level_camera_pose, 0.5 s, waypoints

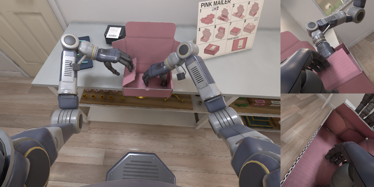R 75 548 408, 0 100 1, -100 0 5, 63, tips 16 7 124, 21 85 125, 4 84 124, -13 86 122, -28 88 109. L -77 456 414, 48 88 -2, -88 48 4, 56, tips 15 -11 125, 21 -82 125, 4 -82 126, -12 -83 122, -27 -85 109. Base. Camera 564, 0 84 54, 100 0 0
R519637352500600501400500505063t500500500i500500500m500500500r500500500l500500500 L481614353548588498412548504056t500500500i500500500m500500500r500500500l500500500 B500500500

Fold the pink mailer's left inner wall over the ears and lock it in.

R519642352500600500400500505060t499503500m500501501l500499500 L485619354526597498403526504056i500499500
